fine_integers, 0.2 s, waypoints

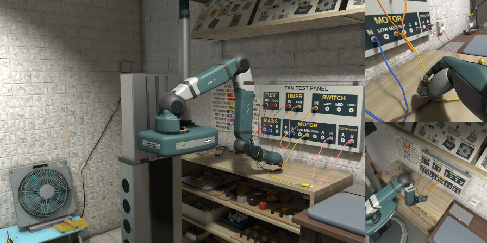R 205 507 37, -32 73 -61, 92 40 0, 13, tips 15 27 124, 15 67 125, 7 44 74. Base. Camera 1079 -827 457, -75 65 -14, 65 76 -1
20544,50738,3724,-12615,-19288,-6200,1285,1548,2731,12405,1546,6668,12544,657,4364,7437,0,0,0

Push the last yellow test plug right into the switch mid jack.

20528,51817,3005,-12526,-19335,-6153,1281,1552,2724,12405,1541,6645,12543,653,4380,7444,-5,0,1
